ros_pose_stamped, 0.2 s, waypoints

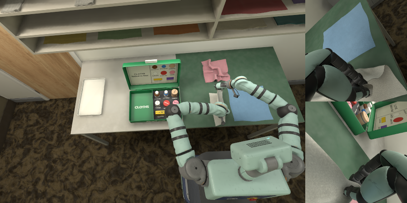R 647 -60 101, 26 -3 -96, 24 97 3, 0, tips 13 29 103, 17 38 104, 4 36 104. L 430 -49 103, -5 12 -99, -37 92 13, 0, tips 13 -26 104, 17 -37 104, 3 -36 104. Base. Camera 94 363 1209, 40 5 -92, -3 -100 -7
right_pose: {position: {x: 0.6471, y: -0.0602, z: 0.1007}, orientation: {x: 0.121, y: 0.984, z: 0.001, w: 0.134}}
right_gripper: {position: 0.0000}
right_thumb: {thumb_x: 0.0132, thumb_y: 0.0292, thumb_z: 0.1035}
right_index: {index_x: 0.0174, index_y: 0.0385, index_z: 0.1041}
right_middle: {middle_x: 0.0036, middle_y: 0.0361, middle_z: 0.1040}
left_pose: {position: {x: 0.4305, y: -0.0493, z: 0.1032}, orientation: {x: 0.192, y: -0.979, z: -0.066, w: 0.013}}
left_gripper: {position: 0.0000}
left_thumb: {thumb_x: 0.0128, thumb_y: -0.0257, thumb_z: 0.1044}
left_index: {index_x: 0.0174, index_y: -0.0371, index_z: 0.1037}
left_middle: {middle_x: 0.0033, middle_y: -0.0362, middle_z: 0.1042}
base: {forward: 0.0000, left: 0.0000, turn_left: 0.000}

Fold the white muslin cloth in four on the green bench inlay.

right_pose: {position: {x: 0.6478, y: -0.0656, z: 0.1193}, orientation: {x: 0.121, y: 0.984, z: 0.001, w: 0.133}}
right_thumb: {thumb_x: 0.0160, thumb_y: 0.0554, thumb_z: 0.0914}
right_index: {index_x: 0.0154, index_y: 0.0210, index_z: 0.0939}
right_middle: {middle_x: 0.0046, middle_y: 0.0285, middle_z: 0.0988}
left_pose: {position: {x: 0.4331, y: -0.0638, z: 0.1222}, orientation: {x: 0.193, y: -0.979, z: -0.066, w: 0.014}}
left_thumb: {thumb_x: 0.0161, thumb_y: -0.0555, thumb_z: 0.0913}
left_index: {index_x: 0.0148, index_y: -0.0201, index_z: 0.0933}
left_middle: {middle_x: 0.0045, middle_y: -0.0287, middle_z: 0.1000}
